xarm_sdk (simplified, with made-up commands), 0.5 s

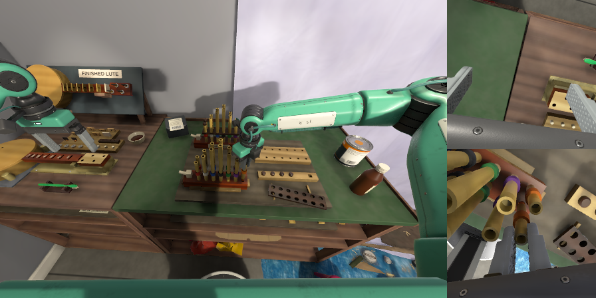R 519 -87 1067, 0 0 -100, 60 -80 0, 14. L 481 467 1200, 0 0 -100, 0 100 0, 110. Base. Camera 137 1 1527, 72 0 -70, -1 -100 0
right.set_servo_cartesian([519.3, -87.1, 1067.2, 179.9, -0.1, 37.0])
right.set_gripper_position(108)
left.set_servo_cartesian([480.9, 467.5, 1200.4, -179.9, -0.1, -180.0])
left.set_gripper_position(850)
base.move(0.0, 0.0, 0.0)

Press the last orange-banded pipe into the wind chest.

right.set_servo_cartesian([518.6, -88.7, 1063.2, 179.9, -0.1, 37.0])
right.set_gripper_position(1)
left.set_servo_cartesian([481.0, 467.3, 1200.4, -180.0, -0.1, -180.0])
